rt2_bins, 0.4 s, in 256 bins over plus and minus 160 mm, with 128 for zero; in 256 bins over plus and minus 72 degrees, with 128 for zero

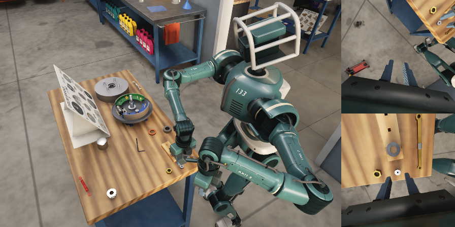R 383 118 56, -1 0 -100, -94 -33 1, 36. L 384 359 207, -1 -1 -100, -71 -71 1, 26. Base. Camera 614 754 947, -20 -72 -67, -97 26 1

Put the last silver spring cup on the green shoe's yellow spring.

0 129 128 109 128 128 127 171 128 128 128 128 128 128 194 128 128 128
